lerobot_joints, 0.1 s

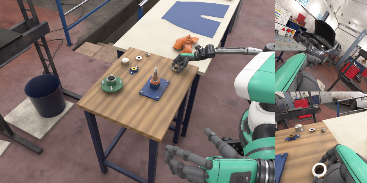R joints 116 116 -104 126 68 -35 77, 494 -425 868, 47 51 -72, 74 -67 0, 21, tips 15 21 124, 15 72 125, 6 44 69, -10 40 61, -21 39 55. L joints 67 77 28 114 83 -88 91, 401 381 1323, 73 -64 -25, -68 -71 -17, 96, tips 15 12 123, 21 -106 124, 4 -106 125, -13 -107 122, -28 -104 102. Torso joints 131. Base. Camera 440 675 1763, 19 -68 -71, -97 -25 -1
{"right_j1.pos": 115.9, "right_j2.pos": 115.9, "right_j3.pos": -103.6, "right_j4.pos": 126.4, "right_j5.pos": 67.8, "right_j6.pos": -34.9, "right_j7.pos": 77.2, "right_grip.pos": 22, "right_thumb_x.pos": 15.0, "right_thumb_y.pos": 21.4, "right_thumb_z.pos": 124.0, "right_index_x.pos": 15.1, "right_index_y.pos": 71.9, "right_index_z.pos": 125.3, "right_middle_x.pos": 6.4, "right_middle_y.pos": 43.8, "right_middle_z.pos": 69.5, "right_ring_x.pos": -9.8, "right_ring_y.pos": 39.9, "right_ring_z.pos": 61.3, "right_little_x.pos": -20.6, "right_little_y.pos": 39.1, "right_little_z.pos": 55.2, "left_j1.pos": 67.2, "left_j2.pos": 77.3, "left_j3.pos": 28.5, "left_j4.pos": 114.4, "left_j5.pos": 82.5, "left_j6.pos": -88.0, "left_j7.pos": 90.8, "left_grip.pos": 100, "left_thumb_x.pos": 15.0, "left_thumb_y.pos": 12.0, "left_thumb_z.pos": 123.1, "left_index_x.pos": 21.1, "left_index_y.pos": -105.6, "left_index_z.pos": 124.2, "left_middle_x.pos": 4.0, "left_middle_y.pos": -106.2, "left_middle_z.pos": 125.3, "left_ring_x.pos": -12.6, "left_ring_y.pos": -106.9, "left_ring_z.pos": 121.5, "left_little_x.pos": -28.1, "left_little_y.pos": -104.4, "left_little_z.pos": 102.2, "t1.pos": 130.8, "forward.pos": 0.0, "left.pos": 0.0, "turn_left.pos": 0.0}

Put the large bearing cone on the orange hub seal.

{"right_j1.pos": 118.4, "right_j2.pos": 115.8, "right_j3.pos": -102.3, "right_j4.pos": 126.6, "right_j5.pos": 70.4, "right_j6.pos": -38.3, "right_j7.pos": 75.6, "right_grip.pos": 7, "right_thumb_x.pos": 16.3, "right_thumb_y.pos": 39.0, "right_thumb_z.pos": 120.1, "right_index_x.pos": 17.1, "right_index_y.pos": 54.1, "right_index_z.pos": 121.3, "right_middle_x.pos": 6.4, "right_middle_y.pos": 43.7, "right_middle_z.pos": 66.5, "right_ring_x.pos": -9.9, "right_ring_y.pos": 40.0, "right_ring_z.pos": 59.7, "right_little_x.pos": -20.3, "right_little_y.pos": 39.1, "right_little_z.pos": 54.1, "left_j1.pos": 67.2, "left_j2.pos": 77.1, "left_j3.pos": 28.6, "left_j4.pos": 114.4, "left_j5.pos": 82.4, "left_j6.pos": -88.1, "left_j7.pos": 90.8, "left_grip.pos": 100, "left_thumb_x.pos": 15.0, "left_thumb_y.pos": 12.0, "left_thumb_z.pos": 123.1, "left_index_x.pos": 21.1, "left_index_y.pos": -105.6, "left_index_z.pos": 124.2, "left_middle_x.pos": 4.0, "left_middle_y.pos": -106.2, "left_middle_z.pos": 125.3, "left_ring_x.pos": -12.6, "left_ring_y.pos": -106.9, "left_ring_z.pos": 121.5, "left_little_x.pos": -28.1, "left_little_y.pos": -104.4, "left_little_z.pos": 102.2, "t1.pos": 131.1, "forward.pos": 0.0, "left.pos": 0.0, "turn_left.pos": 0.0}
